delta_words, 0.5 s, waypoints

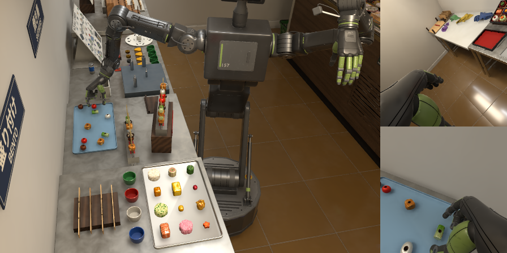R -439 1098 1528, 11 90 -41, -96 0 -26, 38, tips 15 11 125, 15 84 126, 7 44 74, -10 40 66, -22 39 59. L 503 608 1061, 0 100 0, 5 0 100, 96, tips 15 12 123, 21 -106 124, 4 -106 125, -13 -107 122, -28 -104 102. Base. Camera 1161, 2 63 78, 100 -3 0

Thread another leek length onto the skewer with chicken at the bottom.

R left 3 down 2 away 3 cw 1 close 3t500503500i500496500m500500500r500500500l500500500 L right 0 tipaway 0 B500500500
